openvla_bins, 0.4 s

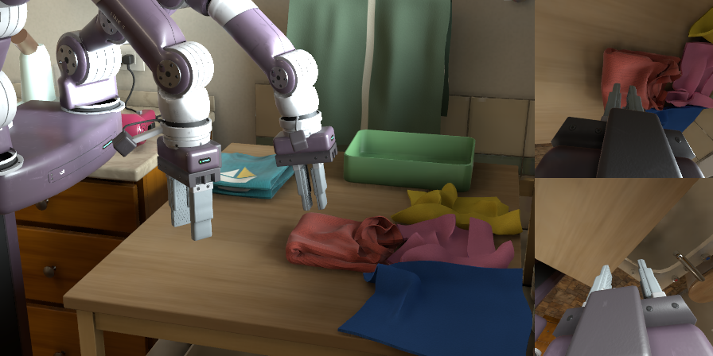R -109 65 1115, 1 94 34, 56 28 -78, 49. L 80 39 1333, 18 94 29, 94 -8 -32, 15. Base. Camera 1383, -1 -94 -34

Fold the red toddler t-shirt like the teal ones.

128 128 128 128 128 128 133 141 147 122 126 130 121 40 128 128 128
